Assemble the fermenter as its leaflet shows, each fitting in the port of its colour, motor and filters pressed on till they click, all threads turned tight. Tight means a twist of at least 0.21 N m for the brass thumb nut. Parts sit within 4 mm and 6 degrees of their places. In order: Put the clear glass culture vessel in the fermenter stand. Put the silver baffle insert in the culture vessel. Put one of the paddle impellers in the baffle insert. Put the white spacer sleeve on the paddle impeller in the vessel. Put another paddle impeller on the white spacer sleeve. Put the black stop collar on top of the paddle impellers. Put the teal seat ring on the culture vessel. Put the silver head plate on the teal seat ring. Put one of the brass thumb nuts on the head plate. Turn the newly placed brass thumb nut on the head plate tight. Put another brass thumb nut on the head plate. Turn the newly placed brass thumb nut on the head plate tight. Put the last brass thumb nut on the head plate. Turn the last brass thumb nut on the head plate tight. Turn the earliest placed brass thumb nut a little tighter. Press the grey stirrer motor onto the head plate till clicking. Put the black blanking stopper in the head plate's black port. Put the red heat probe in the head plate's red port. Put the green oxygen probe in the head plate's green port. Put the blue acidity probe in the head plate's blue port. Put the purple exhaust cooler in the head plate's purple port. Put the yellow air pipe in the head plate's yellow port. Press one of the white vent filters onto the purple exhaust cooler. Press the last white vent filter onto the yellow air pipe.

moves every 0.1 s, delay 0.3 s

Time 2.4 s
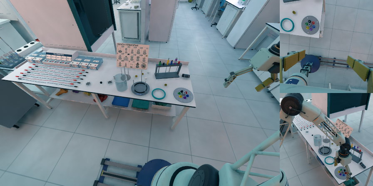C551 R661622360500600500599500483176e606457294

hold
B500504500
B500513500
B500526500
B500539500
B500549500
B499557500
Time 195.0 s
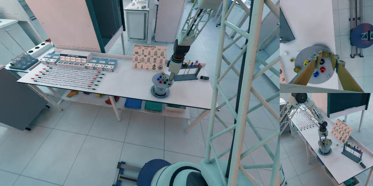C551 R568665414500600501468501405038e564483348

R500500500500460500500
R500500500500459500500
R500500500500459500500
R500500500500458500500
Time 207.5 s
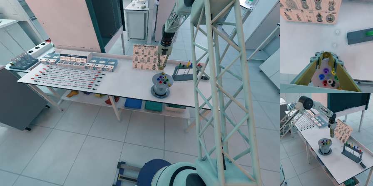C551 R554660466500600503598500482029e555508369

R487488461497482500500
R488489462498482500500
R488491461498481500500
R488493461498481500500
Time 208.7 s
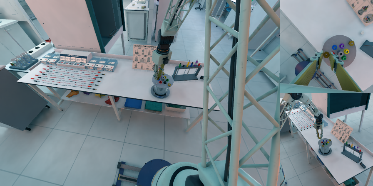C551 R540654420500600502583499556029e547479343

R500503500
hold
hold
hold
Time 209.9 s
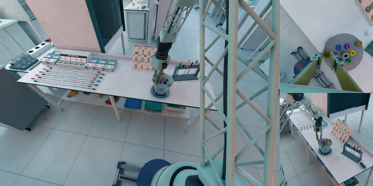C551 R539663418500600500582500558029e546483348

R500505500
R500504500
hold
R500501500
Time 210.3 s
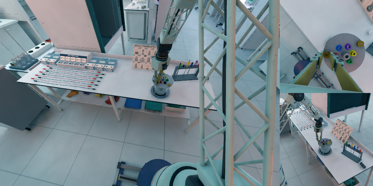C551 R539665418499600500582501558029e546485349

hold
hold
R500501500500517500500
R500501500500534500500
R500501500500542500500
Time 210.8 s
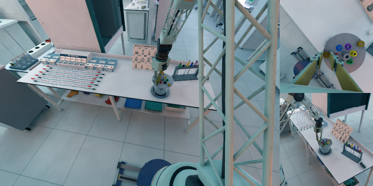C551 R539666418499600500582501558029e546485349

R500501500500542500500
R500501500500542500500
R500501500500541500500
R500501500499541500500
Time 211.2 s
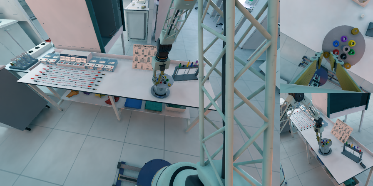C551 R539666418499600501599501515029e546485349

R500501500500541500500
R500501500500541500500
R500501500500541500500
R500501500499541501500
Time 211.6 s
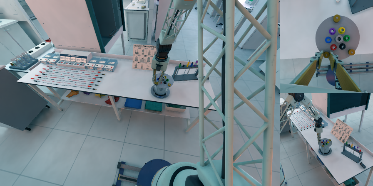C551 R539666418500600501590501457029e546485349

R500501500500540501500
R500501500500540500500
R500501500500541500500
R501501500500541501500
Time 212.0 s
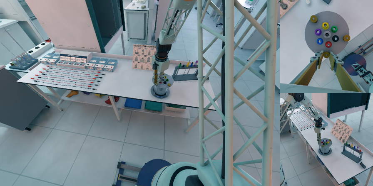C551 R539666418500600501550501414029e545485349

R500501500500541501500
R500501500500542500500
R500501500500542499500
R501501500500542500500
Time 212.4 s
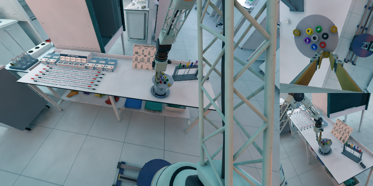C551 R539666418500600501493501400029e545485349

R500501500500542500500
R500501500500542500500
R500501500500542500500
R501501500501540500500
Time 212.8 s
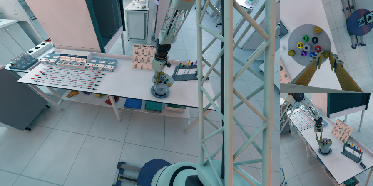C551 R539666418501600500437501422029e545485349

R501501500501525500500
R501501500500509500500
hold
hold
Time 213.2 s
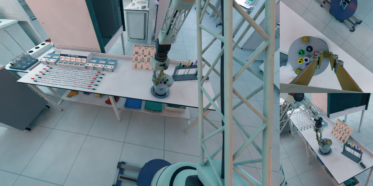C551 R539666418501600500405501470029e545485350

R500501500500483500510
R500500500500466500509
R501499500500458500500
R501499500500458500500
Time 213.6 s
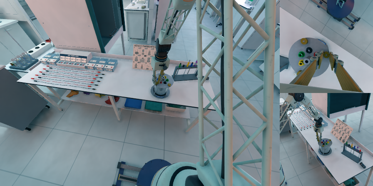C551 R539666418501600500404501471029e545486350

R501498500500458500500
R500497500500458500500
R500497500500458500500
R500498500500458500500
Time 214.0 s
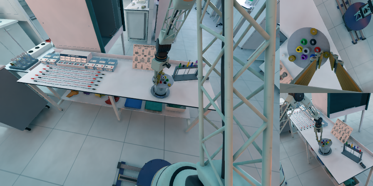C551 R539666418501600500436501423029e545485349

R500499500500459500500
R500499500500459500500
R500500500500459500500
R500501500500459500500
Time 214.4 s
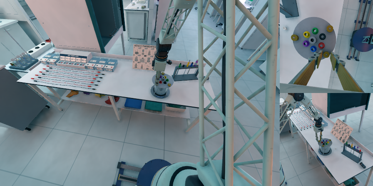C551 R539665418500600501493501400038e545485349

R500500500500459500500
R500500500500459500500
R500500501500459500500
R500500500500459500500
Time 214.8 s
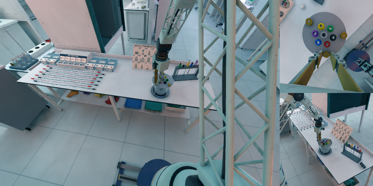C551 R539665418500600501551501414038e546484349

R500500500500459500500
R500500500500458500500
R500500500500458500500
R500500500500459500500
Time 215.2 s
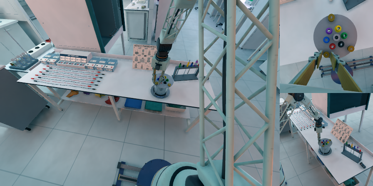C551 R539665418499600501591501458038e546484349

R500500500500459500500
R500501500500459500500
R500500500500459500500
R500500500500459500500
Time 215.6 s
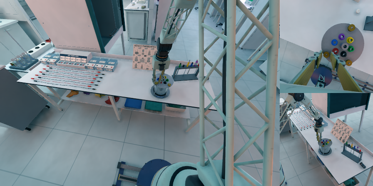C551 R539664418499600500599501517038e546485349

R500500500500459500500
R500500500500459500500
R500500500501458500500
R500500500501457500500
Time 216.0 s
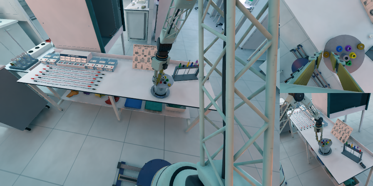C551 R539665418499600499571501570038e546485349

R500500500500457500500
R500500500500457500500
R500500500500457500500
R500501500500457500500
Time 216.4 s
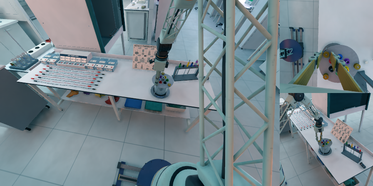C551 R539665418499600500517500599038e546485349

R500501500500458500500
R500502500500458500500
R500502500500457500500
R500502500500457500500
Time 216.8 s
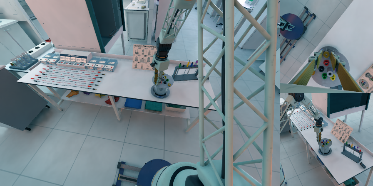C551 R539665418500600499456501590038e546485349

R500501500500457500500
R500501500500457500500
R500502500500476500473
R500501500500510500500
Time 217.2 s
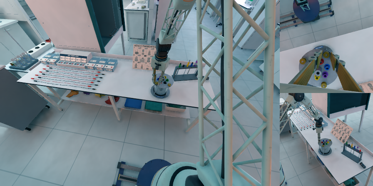C551 R539666418500600499412501547038e545486350

R501500500500534500500
R501500500500543500500
R500500500500543500500
R500500499500543500500
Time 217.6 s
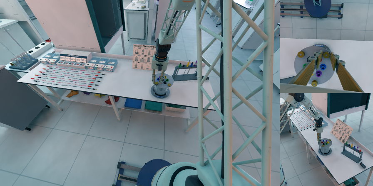C551 R539666418501600499406501534034e545486350

R500500500500543500500
R500500500500543500500
R500500500500543500500
R500500500500542500500
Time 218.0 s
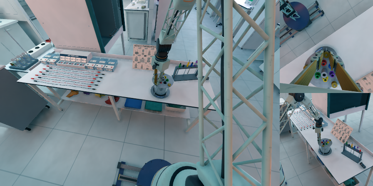C551 R539666418500600499443500583027e546486350

R500500500500542500500
R500500500500543500500
R500500500500543500500
R500500500500543500500
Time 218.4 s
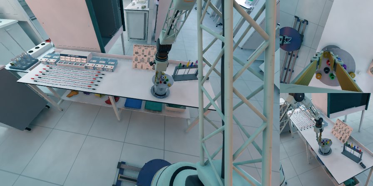C551 R539666418499600499502501600027e546486350

R500500500500542500500
R500500500500542500500
R500500500500542500500
R500500500500541500500
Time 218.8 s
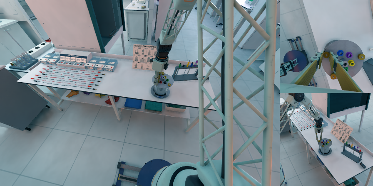C551 R539666418499600500561501579027e546486350

R500500500500541500500
R500500501500541500500
R500500501500541500500
R500501501500541500500
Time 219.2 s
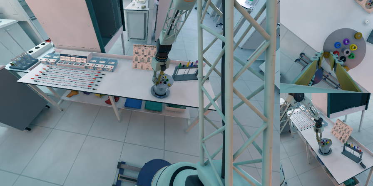C551 R539666418500600500595500531027e546485350

R500501501500541500500
R500501501500541500500
R500501501500541500500
R501501501500541500500
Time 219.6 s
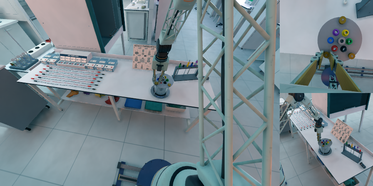C551 R539666418500600500596500471027e546485350

R501501500501541500500
R501501500501541500500
R500501500500541500500
R500501501500541500500
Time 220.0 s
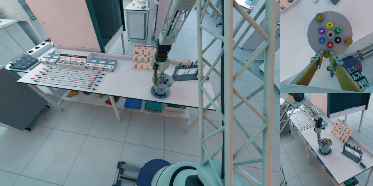C551 R539666418500600500563500422027e546486350

R501501500500541500500
R501501500500541500500
R501501500500541500500
R501501500500541500500
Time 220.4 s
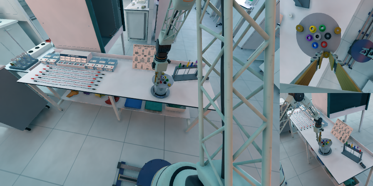C551 R539666418501600501507501400027e545485350

R501501500500541500500
R501501500500541500500
R501501500500541500500
R501501500500542500500
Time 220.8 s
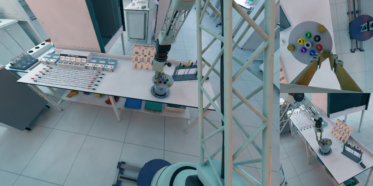C551 R539666418501600500450500413027e545486350

R501501500500538500500
R501501500500522500500
hold
hold
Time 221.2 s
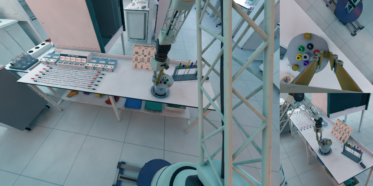C551 R539666418501600500410500457027e545486350

R501500500500483500511
R500499500500465500500
R501498500500457500500
R501498500500457500500
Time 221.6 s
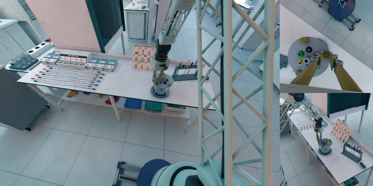C551 R539666418500600500406500467027e545486350

R500498499500458500500
R499498499500459500500
R500498500500459500500
R500499501500459500500
